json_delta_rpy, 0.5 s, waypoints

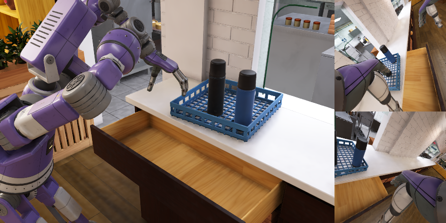R 481 56 537, 0 0 -100, 100 0 0, 96, tips 15 -12 123, 21 106 124, 4 106 125, -13 107 122. L 298 363 558, 0 0 -100, -100 0 0, 96, tips 15 12 123, 21 -106 124, 4 -106 125, -13 -107 122. Camera 662 -921 991, -16 86 -48, 98 17 -2

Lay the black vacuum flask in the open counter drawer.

{"left": {"position": {"x": 30.2, "y": 20.6, "z": -8.6}, "rotation": {"roll": -5.0, "pitch": -0.3, "yaw": 2.3}, "grip": 0.99, "thumb": {"thumb_x": 0.0, "thumb_y": -2.2, "thumb_z": 1.1}, "index": {"index_x": 0.0, "index_y": 2.4, "index_z": 1.1}, "middle": {"middle_x": 0.0, "middle_y": 3.1, "middle_z": 0.0}, "ring": {"ring_x": 0.0, "ring_y": 4.0, "ring_z": 0.0}}}
